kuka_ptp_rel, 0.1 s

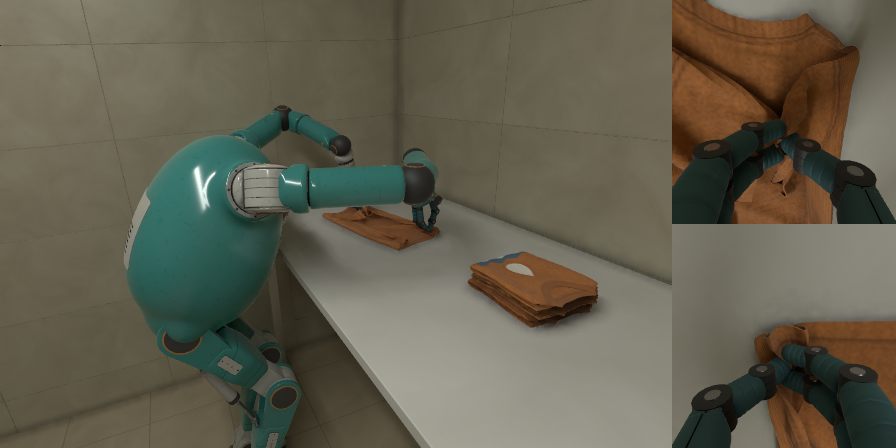R joints 107 47 -72 85 74 -80 -125, 632 -82 31, 28 3 -96, -95 -13 -29, 0, tips 0 -4 145, 12 6 146, -12 5 146. L joints 125 73 -98 120 -99 70 84, 514 189 53, 29 5 -96, 95 13 29, 0, tips 0 6 147, 12 -6 147, -12 -6 147. Torso joints 374. Base. Camera -101 -1062 490, 36 87 -34, 92 -40 -5

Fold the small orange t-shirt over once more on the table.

R: PTP_REL {A1 -0.12, A2 0.18, A3 -0.13, A4 0.56, A5 -0.65, A6 0.30, A7 0.46}
L: PTP_REL {A1 -0.34, A2 0.33, A3 -0.08, A4 0.74, A5 -1.23, A6 -0.50, A7 0.82}
